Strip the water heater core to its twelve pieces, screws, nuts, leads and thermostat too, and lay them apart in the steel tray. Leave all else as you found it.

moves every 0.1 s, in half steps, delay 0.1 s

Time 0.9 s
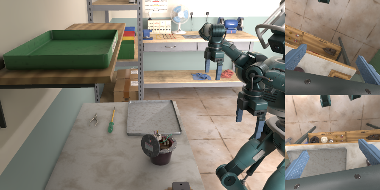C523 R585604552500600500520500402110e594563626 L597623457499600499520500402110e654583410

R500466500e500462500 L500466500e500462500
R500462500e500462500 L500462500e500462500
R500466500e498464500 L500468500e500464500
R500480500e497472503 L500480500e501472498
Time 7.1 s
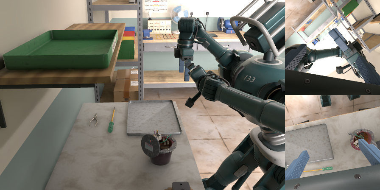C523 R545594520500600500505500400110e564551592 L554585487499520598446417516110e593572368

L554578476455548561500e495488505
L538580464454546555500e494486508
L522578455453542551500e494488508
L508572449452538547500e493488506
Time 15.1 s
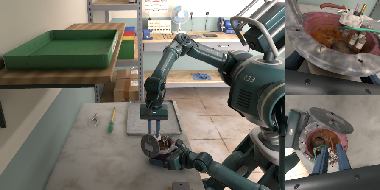C523 R511645479500600500400500505019e544563542 L516671482426529561564500577099e618664406

R498528500
R500520500
R500510500
hold
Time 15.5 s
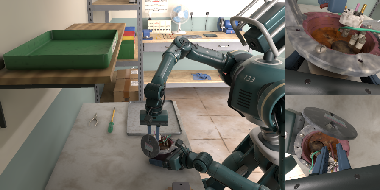C523 R511651479500600500400500504019e543567541 L516671482426529561564500577099e618664406

R500500500
hold
R500500500500500500481
hold
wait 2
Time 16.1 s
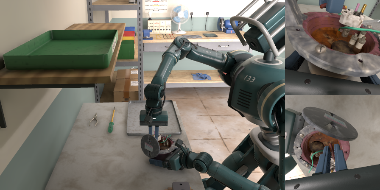C523 R511651479500600500400500504005e543567541 L516671482427529561564500577099e618664406

hold
hold
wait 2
R500486500
R500470500
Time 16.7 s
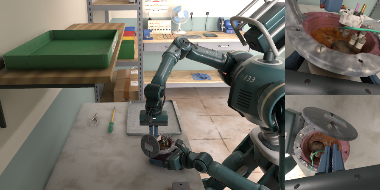C523 R511651479500600500400500505004e543567541 L516671482426529561564500577099e618664406

R500464500
R500470500
R500482500
hold
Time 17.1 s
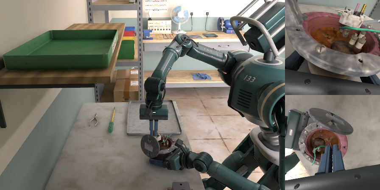C523 R511644479500600500400500505004e544564542 L516671482426529561564500577099e618664406

hold
R505500519
R508498541500498500500
R512498563
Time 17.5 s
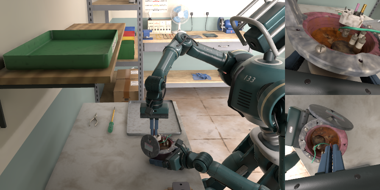C523 R512643481500600500400500504004e544563544 L516671482427529561564500577099e618664406

R518500580e512474571
R520506598500498500500e517474584
R523512608e519484592
R523524610501498498500e518502597
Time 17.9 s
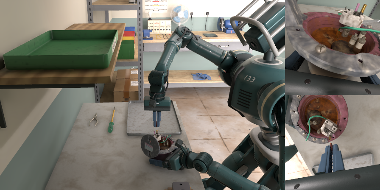C523 R515644501499600500400499503004e547557559 L517671482427529561564500577099e618664406

R523536608501498498500e516528603
R521546602500498500500e517550607
R521552600500498500500e519566602
R519554592e526568595
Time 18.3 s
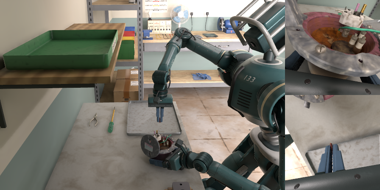C523 R521653524500600499400500501004e551563583 L517671482427529561564500577099e618664406

R517554582500498500500e530562579
R513556567e525562558
R510558547502498500500e518548541
R505554528
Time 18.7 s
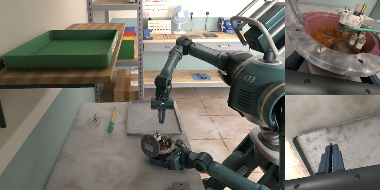C523 R524665541500600499400500500004e557577601 L517671482426529561564500577099e618664406

R503546512
R500536502
R498524500
R500512500
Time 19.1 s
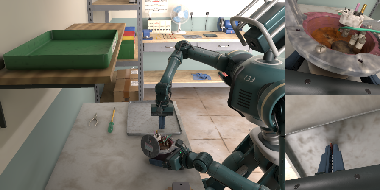C523 R525675543500600500400500499004e556584602 L517671482426529561564500577099e618665406

hold
hold
hold
R500498500500500500515
hold
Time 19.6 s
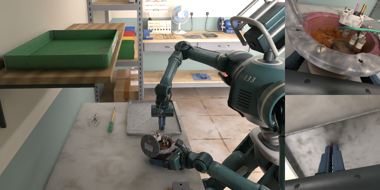C523 R525675543500600500400500499006e556584602 L517671482426529561564500577099e618665406

hold
hold
hold
hold
R500480500500500500531
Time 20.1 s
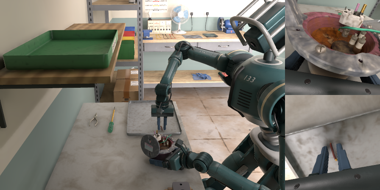C523 R525675543500600500400500499019e556584602 L517671482426529561564500577099e618665406

R499456496500502500500
R498430482500514500500
R493414465500528500500
R491404447500538500500e488450468
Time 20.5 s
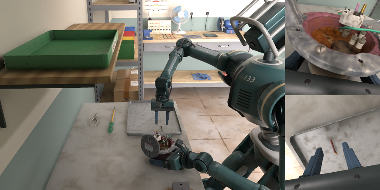C523 R524661539500600500401500510050e557578601 L517671482426529561564500577099e618665406

R489404433500546500500e480446452
R485418415500550500500e471450433
R481434400500550498500
R479454390500546498500
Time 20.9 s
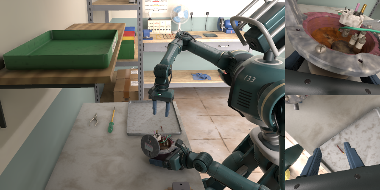C523 R521644524500600500409500541050e553569592 L516671482426529561564500577099e618664406

R480472387500542500500
R482490395500540500500
R481502408500534500500
R483514426498520500500
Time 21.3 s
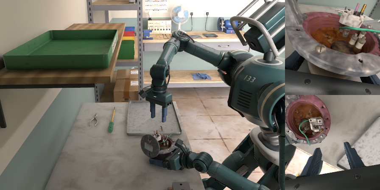C523 R517639500500600500427500568050e545565570 L516671483426529561564500577099e618665406

R488522443
R492522461
R496518474
R497510488
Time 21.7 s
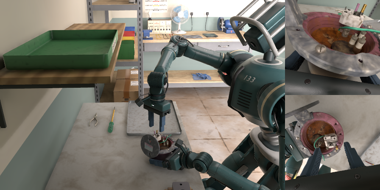C523 R514643488500600500431500572050e542569556 L516671483427529561564500577099e618665406

hold
hold
hold
R500514500
R500528502
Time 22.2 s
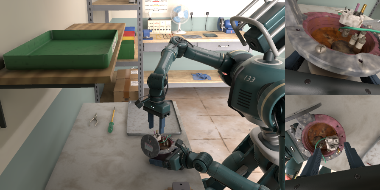C523 R514645488500600499431500572050e541569556 L516671483427529561564500577099e618665406

R502534501502500500500e496510493
R500534500e498508490
R500528500
R500520500
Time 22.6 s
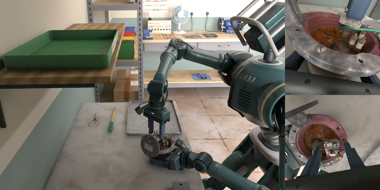C523 R514652488500600500431500572050e541572554 L516671483427529561564500577099e618665406

R500510500
hold
hold
R500500500500500500460
R500500500500500500460
